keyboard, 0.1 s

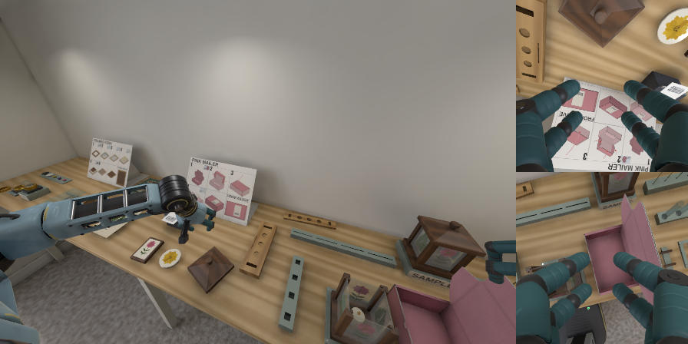R 456 308 172, 27 88 39, 82 0 -57, 22, tips 19 -19 131, 19 19 131, -19 19 131, -19 -19 131. L -195 451 423, 1 90 43, -100 1 0, 41, tips 19 29 131, 19 -29 131, -19 -29 131, -19 29 131. Base. Head 21 30. Camera 1522, 0 50 86, 100 0 0

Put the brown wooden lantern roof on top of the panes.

R> d2 f1 w1 x1 L> d1 w1
